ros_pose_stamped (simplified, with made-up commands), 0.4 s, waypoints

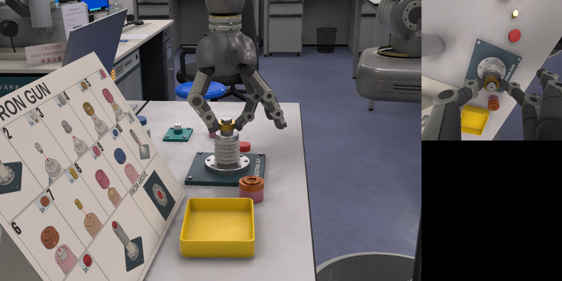R 389 488 108, 0 0 -100, -87 -49 0, 28, tips 0 -28 176, 30 100 173, 0 24 178, -30 100 174. Camera 109 1430 427, 30 -89 -34, -95 -31 -2
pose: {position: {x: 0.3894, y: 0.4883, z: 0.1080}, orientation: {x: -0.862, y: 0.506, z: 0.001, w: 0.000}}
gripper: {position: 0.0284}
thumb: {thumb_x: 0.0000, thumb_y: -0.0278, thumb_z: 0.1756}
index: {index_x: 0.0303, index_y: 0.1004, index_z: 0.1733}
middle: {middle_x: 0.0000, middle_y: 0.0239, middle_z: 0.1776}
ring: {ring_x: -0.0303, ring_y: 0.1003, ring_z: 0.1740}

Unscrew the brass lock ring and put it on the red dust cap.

pose: {position: {x: 0.3897, y: 0.4884, z: 0.1141}, orientation: {x: -0.874, y: 0.486, z: 0.001, w: 0.000}}
gripper: {position: 0.0134}
thumb: {thumb_x: 0.0000, thumb_y: -0.0238, thumb_z: 0.1739}
index: {index_x: 0.0303, index_y: 0.1001, index_z: 0.1732}
middle: {middle_x: 0.0000, middle_y: 0.0170, middle_z: 0.1755}
ring: {ring_x: -0.0303, ring_y: 0.1002, ring_z: 0.1741}
